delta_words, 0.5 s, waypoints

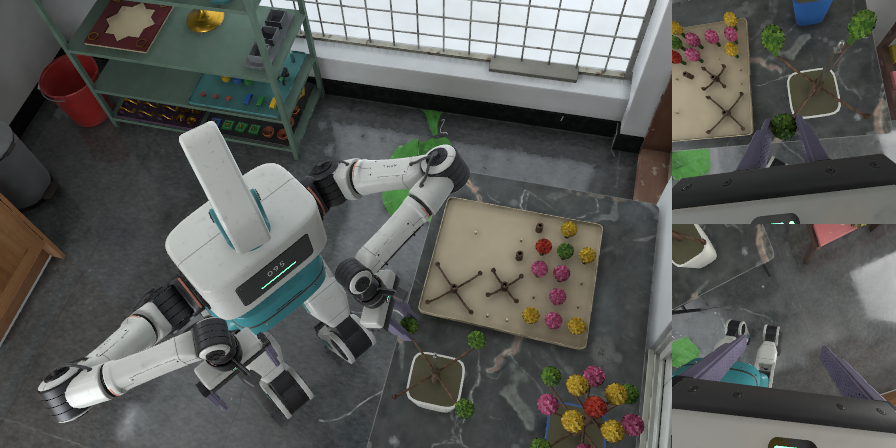R -372 1342 425, 0 100 0, -77 0 -64, 128. L -31 1469 581, 40 91 -9, -26 2 -97, 40. Base. Camera 1671, -12 85 51, 99 14 0

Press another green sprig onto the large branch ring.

R right 0 L right 1 down 3 away 2 tipnear 3 tipleft 2 open 11 B500500500
